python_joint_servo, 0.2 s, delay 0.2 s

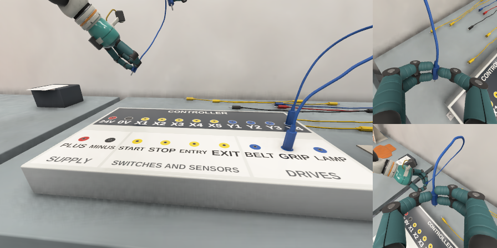R joints 120 50 -71 87 78 -51 122, 665 42 1121, 61 52 -60, 64 -76 -1, 5, tips 0 -13 130, 12 7 130, -12 11 132. L joints 111 60 -91 67 124 -41 61, 730 160 955, 45 -51 -73, -74 -67 1, 7, tips 0 13 130, 12 -11 131, -12 -11 131. Torso joints 417. Base. Head 0 23. Camera 193 -1 984, 92 0 -39, 0 -100 0
right.servo_j([2.087, 0.867, -1.244, 1.514, 1.361, -0.894, 2.138])
right.gripper.move(0.005)
right.move_thumb(0.000, -0.013, 0.130)
right.move_index(0.012, 0.007, 0.130)
right.move_middle(-0.012, 0.011, 0.132)
left.servo_j([1.929, 1.051, -1.582, 1.166, 2.168, -0.722, 1.064])
left.gripper.move(0.007)
left.move_thumb(0.000, 0.013, 0.130)
left.move_index(0.012, -0.011, 0.131)
left.move_middle(-0.012, -0.011, 0.131)
torso.move(0.417)
base.move(0.000, 0.000, 0.000)
head.move(0.001, 0.401)

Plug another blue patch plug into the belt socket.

right.servo_j([2.092, 0.859, -1.246, 1.503, 1.364, -0.901, 2.131])
right.gripper.move(0.000)
right.move_thumb(0.000, 0.006, 0.115)
right.move_index(0.012, -0.006, 0.121)
right.move_middle(-0.012, -0.007, 0.121)
left.servo_j([1.927, 1.051, -1.580, 1.164, 2.169, -0.722, 1.061])
left.gripper.move(0.000)
left.move_thumb(0.000, -0.005, 0.116)
left.move_index(0.012, 0.003, 0.122)
left.move_middle(-0.012, 0.006, 0.120)
base.move(-0.045, 0.067, -0.177)
